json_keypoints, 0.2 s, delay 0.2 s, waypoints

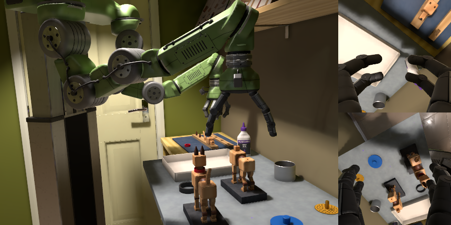R 597 -231 271, 0 0 -100, -99 -14 0, 126, tips 18 -74 147, 18 74 147, -18 74 147, -18 -74 147. L 401 396 178, 1 0 -100, 39 92 0, 42, tips 18 29 131, 18 -29 131, -18 -28 131, -18 28 131. Base. Camera 710 -972 436, -36 92 -16, 93 36 -5
{"right": {"points": [597.5, -231.4, 391.2, 669.6, -221.0, 271.1, 525.0, -241.9, 271.4], "thumb": [18.4, -73.8, 146.7], "index": [18.4, 73.7, 146.7], "middle": [-18.4, 73.7, 146.7], "ring": [-18.4, -73.7, 146.7]}, "left": {"points": [400.3, 396.4, 297.7, 413.3, 424.5, 177.7, 389.2, 367.6, 177.7], "thumb": [18.4, 29.0, 130.7], "index": [18.4, -28.8, 130.6], "middle": [-18.4, -28.2, 130.7], "ring": [-18.4, 28.2, 130.7]}, "base": [0.0, 0.0, 0.000]}

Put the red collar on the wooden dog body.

{"right": {"points": [597.6, -231.7, 391.1, 669.9, -222.2, 271.1, 525.1, -241.4, 271.1]}, "left": {"points": [320.1, 462.0, 285.1, 328.0, 492.7, 165.2, 311.8, 432.2, 165.0], "thumb": [18.4, 29.0, 130.6], "index": [18.4, -29.5, 130.3], "middle": [-18.4, -28.3, 130.8], "ring": [-18.4, 28.3, 130.8]}, "base": [-0.4, 0.7, 0.000]}
